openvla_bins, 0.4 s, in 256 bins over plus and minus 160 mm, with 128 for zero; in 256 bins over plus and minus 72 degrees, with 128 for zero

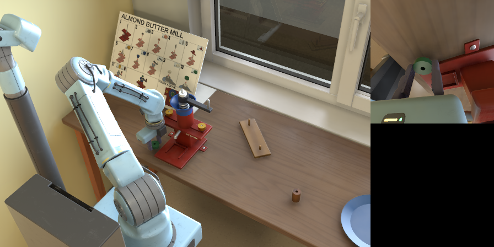R -101 66 1788, 7 72 69, 70 -53 48, 35. Camera 1295, -7 -73 -68

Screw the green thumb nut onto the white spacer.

123 93 101 125 97 99 0
